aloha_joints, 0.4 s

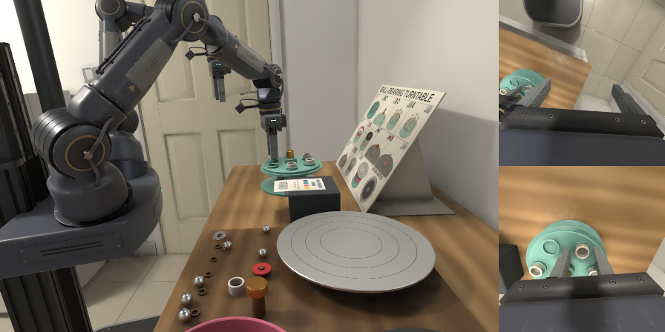R joints -35 58 -7 70 -13 64 43, 521 58 98, 0 0 -100, 11 99 0, 41. L joints -16 7 -12 98 -19 78 8, 402 264 266, 0 0 -100, 0 100 0, 110. Torso joints 466. Base. Camera 282 -843 329, 17 95 -28, 98 -20 -8
[-0.283, 0.117, -0.218, 1.703, -0.332, 1.360, 0.142, 1.00, -0.604, 1.012, -0.123, 1.215, -0.224, 1.109, 0.757, 0.37, 0.466, 0.000, 0.000, 0.000]

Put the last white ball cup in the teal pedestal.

[-0.283, 0.117, -0.218, 1.703, -0.332, 1.360, 0.142, 1.00, -0.570, 0.812, -0.141, 1.425, -0.241, 1.083, 0.706, 0.37, 0.466, 0.000, 0.000, 0.000]
